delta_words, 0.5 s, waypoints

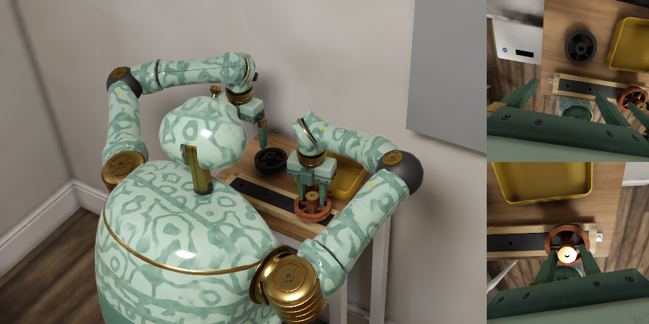R 61 1212 1267, -1 100 -1, 92 1 -40, 42. L -100 1142 1439, 0 100 -1, 80 -1 -61, 110. Base. Camera 1294, -6 65 76, 100 9 0

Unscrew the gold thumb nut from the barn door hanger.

R away 1 cw 18 close 1 L right 0 B500500500
